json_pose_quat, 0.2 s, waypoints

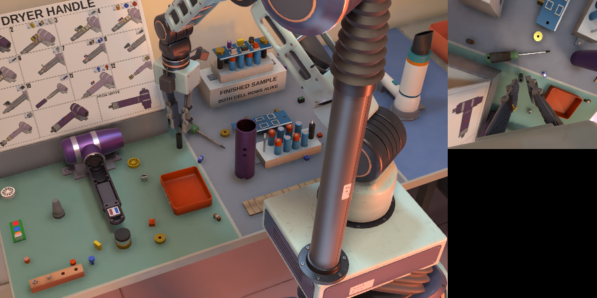R 520 187 86, -1 -1 -100, -81 -59 1, 21. Base. Camera -633 562 1125, 67 -29 -68, -39 -92 0
{"arm": {"position": [0.520, 0.187, 0.086], "rotation": [0.004, 0.890, -0.455, -0.002], "gripper": 0.021}, "base": [0.000, 0.000, 0.000]}

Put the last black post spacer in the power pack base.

{"arm": {"position": [0.522, 0.191, 0.080], "rotation": [0.001, 0.893, -0.450, -0.002]}}
